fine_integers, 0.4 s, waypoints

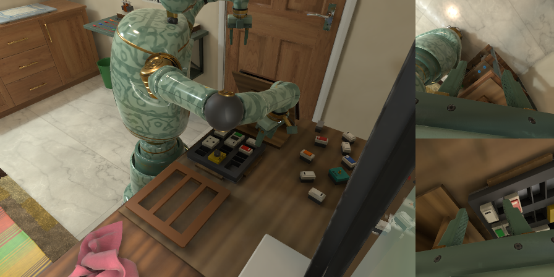R 458 -242 97, -15 15 -98, -71 -70 0, 57. L 380 318 242, 0 0 -100, 100 0 0, 57. Base. Camera 290 -1022 740, -4 77 -64, 100 4 -1
45825,-24168,9729,-28052,11783,3073,5674,38019,31844,24176,-22234,-22151,-30,5678,0,0,0

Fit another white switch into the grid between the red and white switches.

54926,-31981,9842,-25225,17824,1176,5674,38025,31862,24153,-22229,-22147,-23,5678,1,-1,-1
